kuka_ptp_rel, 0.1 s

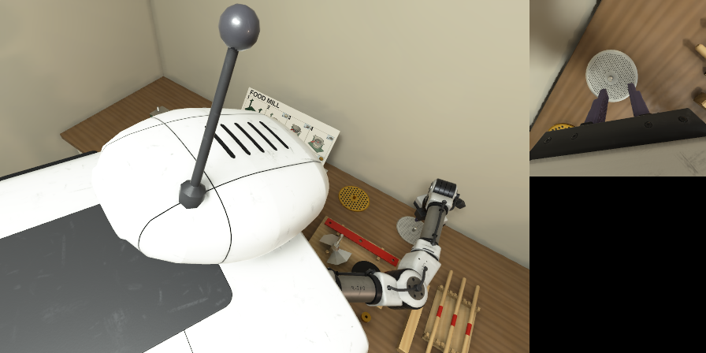R joints 32 73 -75 65 60 -86 -134, 931 -10 867, 22 -5 -97, -26 -96 -1, 36. Torso joints 678. Base. Camera 77 -182 1786, 38 52 -77, 86 -50 8

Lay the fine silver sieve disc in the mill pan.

PTP_REL {A1 -1.32, A2 0.19, A3 0.12, A4 -2.17, A5 0.21, A6 0.43, A7 -1.35}
